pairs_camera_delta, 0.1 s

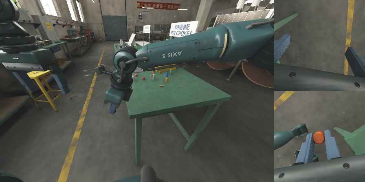R -94 70 368, -33 74 59, 19 -56 81, 21. L -294 -6 304, 0 82 57, -99 -6 8, 110. Base. Head 6 34. Camera 1227, 0 -82 -57

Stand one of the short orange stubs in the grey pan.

R: position x=+0 y=+0 z=+0 rotation rx=+0.0 ry=+0.0 rz=+0.0 grip=-21 | L: position x=-1 y=+0 z=+1 rotation rx=+0.0 ry=+0.0 rz=+0.0 | base forward=+8 left=+15 turn_left=-0.8 | head pan=+0.1 tilt=+0.0
